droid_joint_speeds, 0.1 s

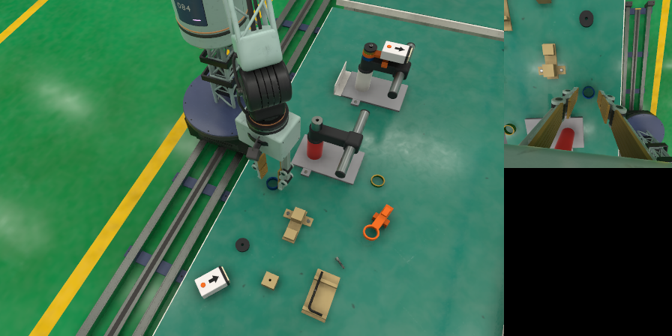R joints -42 53 95 0 32 51, 648 555 53, 0 0 -100, -17 -99 0, 52. Torso joints 189. Camera 1101 797 922, -44 -30 -85, -43 90 -9

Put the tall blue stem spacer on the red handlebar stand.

[0.01, 0.07, 0.03, 0.00, -0.10, -0.01, 0.71, 0.000]
